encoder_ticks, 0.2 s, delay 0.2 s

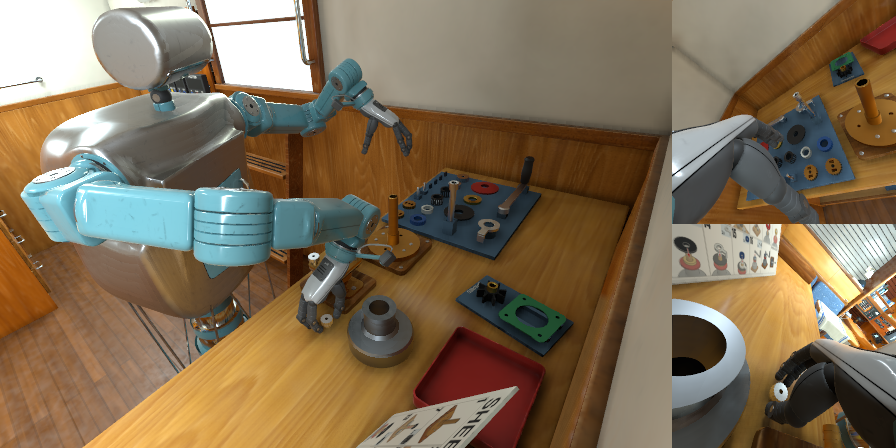R joints 102 7 -118 86 -70 97 21, 412 -108 860, 0 0 -100, -61 -79 0, 32, tips 14 23 124, 23 69 125, 6 70 125. L joints 36 66 -1 130 64 -96 37, 441 356 1041, 0 0 -100, -100 0 0, 96, tips 15 12 123, 21 -106 124, 4 -106 125. Torso joints 276. Base. Camera 630 -548 1397, -31 78 -54, 95 31 -9
3210,2129,708,3024,1254,3154,2289,32,14,23,124,23,69,125,6,70,125,2454,2802,2033,3524,2781,958,2463,96,15,12,123,21,-106,124,4,-106,125,276,0,0,2048

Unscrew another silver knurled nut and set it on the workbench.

3216,2131,712,3029,1258,3159,2291,33,15,23,124,23,72,125,6,72,125,2454,2802,2033,3524,2781,958,2463,96,15,12,123,21,-106,124,4,-106,125,276,0,0,2048
